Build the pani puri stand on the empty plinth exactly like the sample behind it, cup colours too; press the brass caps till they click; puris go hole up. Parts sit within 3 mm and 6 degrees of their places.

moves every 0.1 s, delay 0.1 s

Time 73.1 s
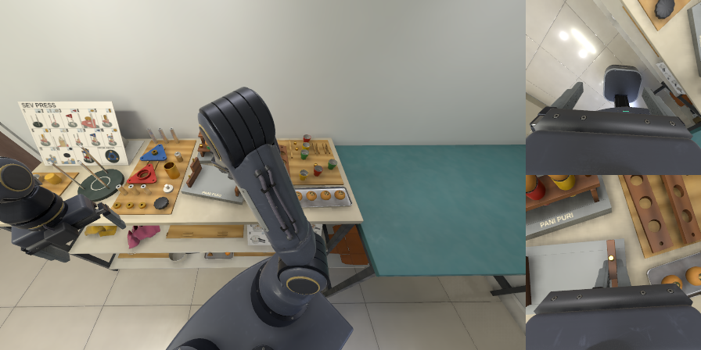C550 R476655380510589545598500480011e491542308 L398613292500600500575500566110e419536218 E459550

R501508499
R501504499
hold
hold
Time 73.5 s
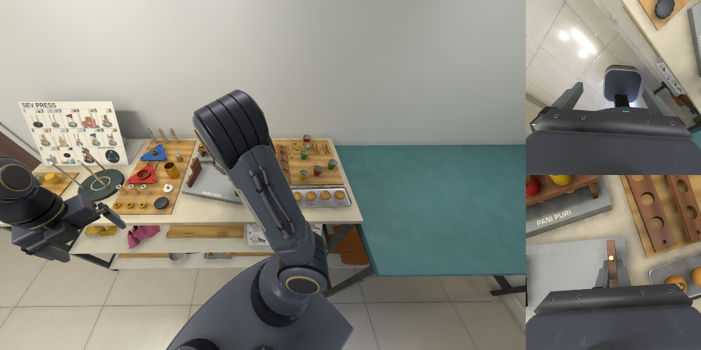C550 R476657380509589545598500479011e488543309 L398613292500600500575500566110e419536218 E459550

R501502499499500500519
hold
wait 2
R501499500500500500500
hold
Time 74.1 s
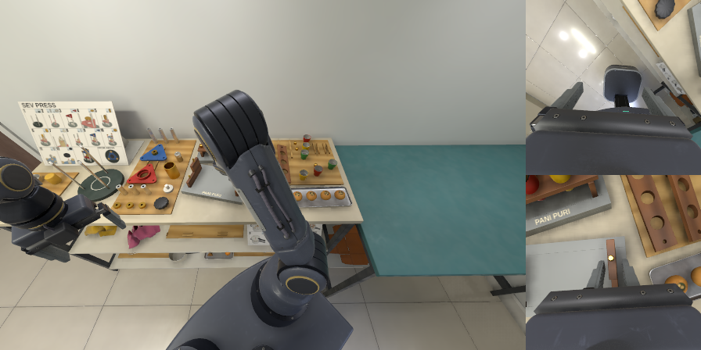C550 R476658380509589545598500479030e488544309 L398613292500600500575500566110e419536218 E459550

hold
hold
R500484499
R500469499
